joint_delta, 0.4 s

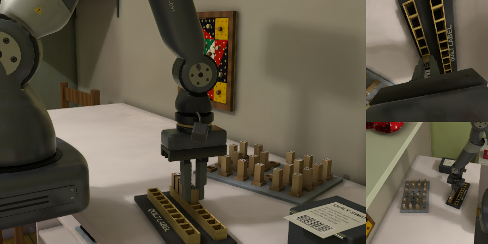R joints 19 43 118 1 20 -98, 355 -97 49, 0 0 -100, -98 19 0, 15. Torso joints 580. Base. Camera -77 -730 351, 53 82 -21, 84 -54 1

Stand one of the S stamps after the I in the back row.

R501501500499500500516 B500500500
